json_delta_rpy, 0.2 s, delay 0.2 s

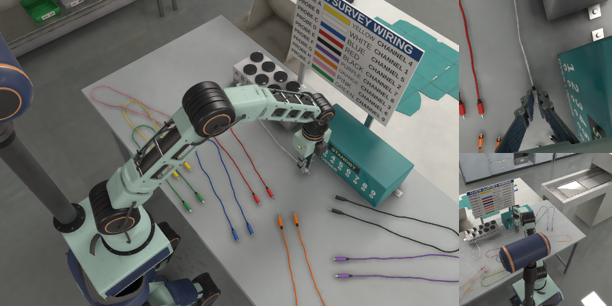R 586 -143 27, 0 0 -100, 100 -4 0, 10. Base. Camera -9 -526 1134, 33 43 -84, 78 -63 -2

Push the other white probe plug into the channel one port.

{"arm": {"position": {"x": -6.0, "y": 10.6, "z": 15.1}, "rotation": {"roll": -0.3, "pitch": 0.2, "yaw": 19.1}, "grip": 0.00}}
